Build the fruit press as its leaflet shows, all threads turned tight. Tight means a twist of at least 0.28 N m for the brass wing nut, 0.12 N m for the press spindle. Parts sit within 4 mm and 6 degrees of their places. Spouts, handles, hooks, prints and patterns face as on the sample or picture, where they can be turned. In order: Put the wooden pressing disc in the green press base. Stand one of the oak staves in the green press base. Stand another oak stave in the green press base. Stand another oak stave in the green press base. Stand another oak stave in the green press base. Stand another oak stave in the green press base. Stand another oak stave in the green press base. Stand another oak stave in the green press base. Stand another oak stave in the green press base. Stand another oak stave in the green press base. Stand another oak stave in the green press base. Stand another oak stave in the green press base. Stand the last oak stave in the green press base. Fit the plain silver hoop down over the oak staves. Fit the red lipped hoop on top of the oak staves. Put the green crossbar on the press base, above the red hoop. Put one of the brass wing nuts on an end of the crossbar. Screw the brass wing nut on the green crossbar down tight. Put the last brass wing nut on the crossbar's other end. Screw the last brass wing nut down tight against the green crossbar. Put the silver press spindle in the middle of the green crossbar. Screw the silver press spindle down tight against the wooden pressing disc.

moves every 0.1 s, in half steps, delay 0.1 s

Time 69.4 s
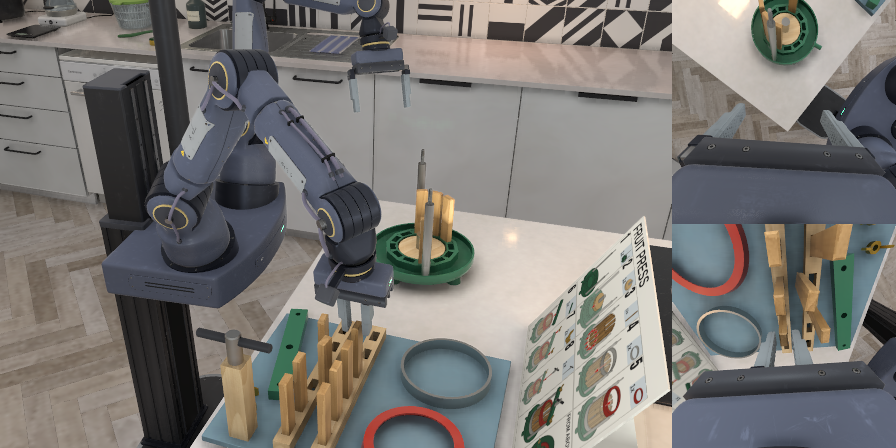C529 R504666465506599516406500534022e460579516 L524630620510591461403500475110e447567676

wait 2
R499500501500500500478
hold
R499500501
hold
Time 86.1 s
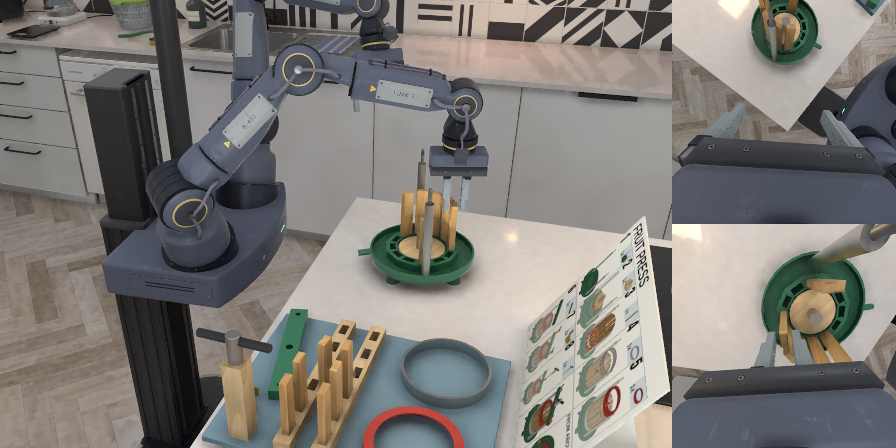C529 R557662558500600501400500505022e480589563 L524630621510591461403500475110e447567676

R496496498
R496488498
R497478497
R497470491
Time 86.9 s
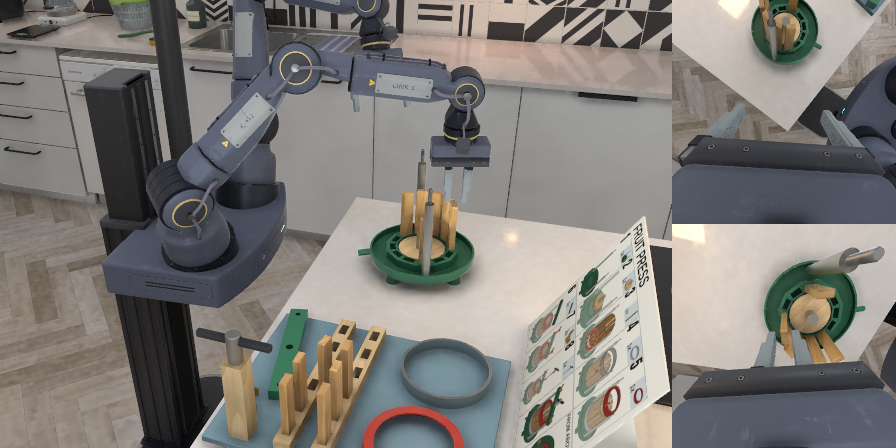C529 R557655554500600501400500504022e479588561 L524630621510591461403500475110e447567676

R495494392500506500500
R485496385500508500500
R475498389500510500500
R462498390500510500500
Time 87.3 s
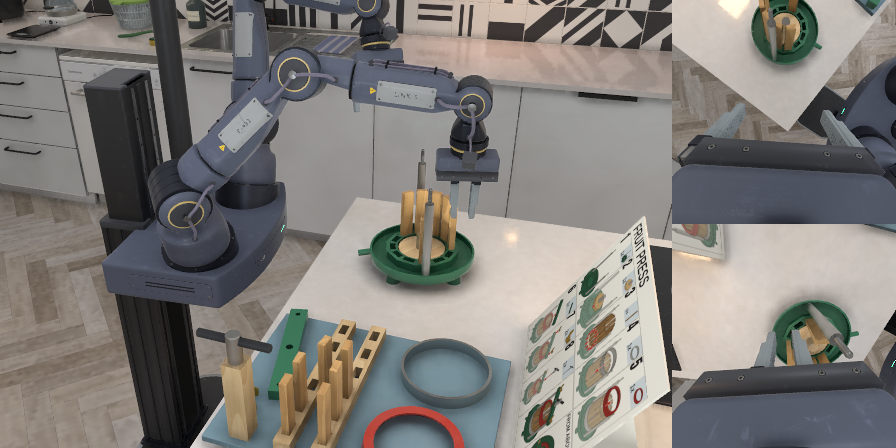C529 R556654533500600501400500508022e480588550 L524630621510591461403500475110e447567676

R452498397500510500500e483484464
R444498399499510499500
R439498403499510499500
R434496403499510501500
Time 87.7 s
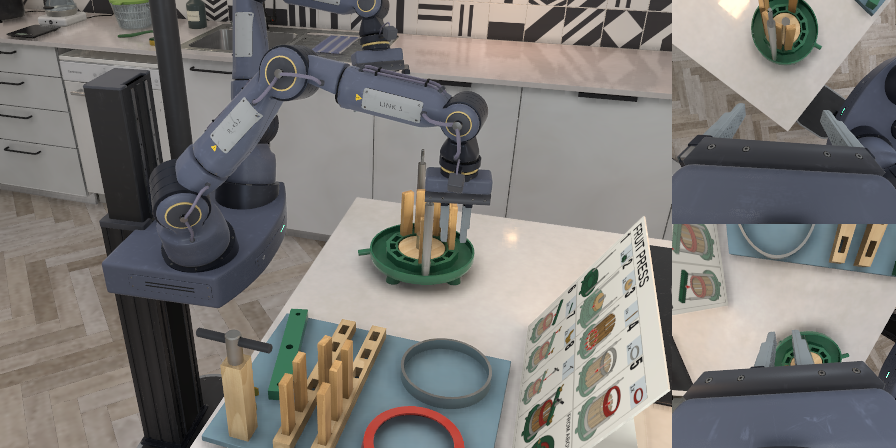C529 R548654511500600501401500516022e476584542 L524630621510591461403500475110e447567676

R431496406499510501500
R429498410500508500500
R425498411500510500500
R423496413500510500500
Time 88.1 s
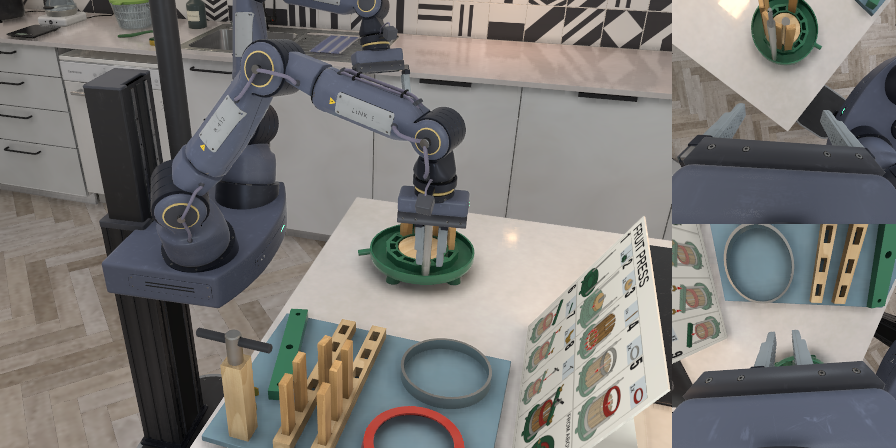C529 R534653492500600500402500522022e470580534 L524630621510591461403500475110e447567676

R423496416499510501500
R422498414499510501500
R422498417500510500500
R423498418500508500500
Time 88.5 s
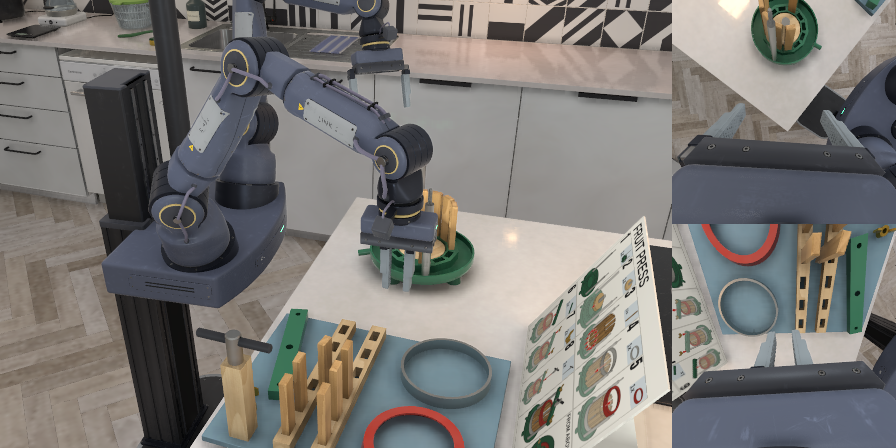C529 R519653474500600500404500529022e463577526 L524630620510591461403500475110e447567676

R426498421500506500500
R437506433
R449516446499502499500
R468522467
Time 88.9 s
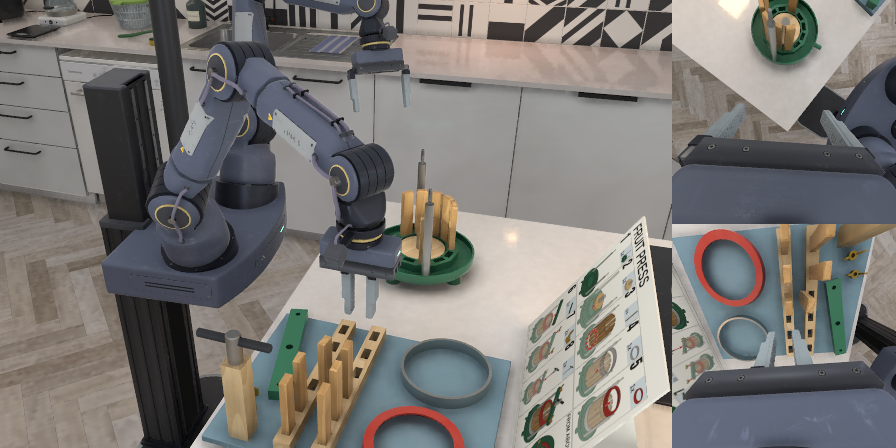C529 R504654458500600501406500534022e458577519 L524630620510591461403500475110e447567676

R483522485499502501500
R496514498
hold
hold
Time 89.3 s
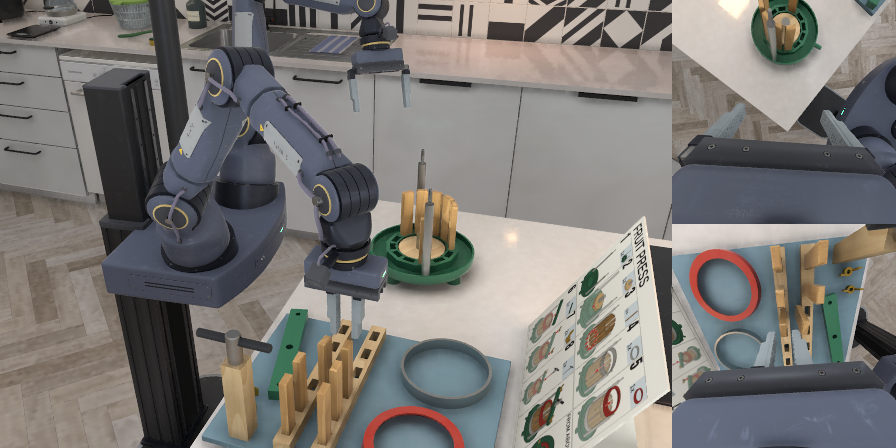C529 R500658453500600500406500534022e458578516 L524630620510591461403500475110e447567676

hold
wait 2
R498498504e505502506
hold
hold
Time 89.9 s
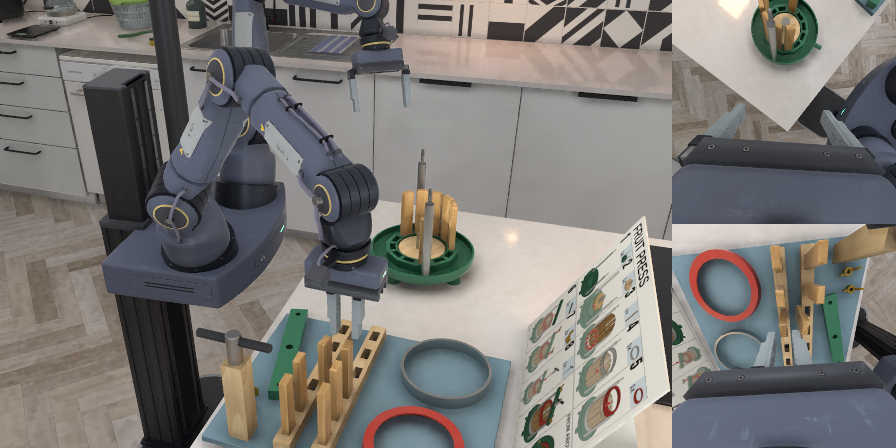C529 R500658453500600500406500535022e459578517 L524630620510591461403500475110e447567676

R499498501
hold
R499500501
R500506503
R499514501
R500526500
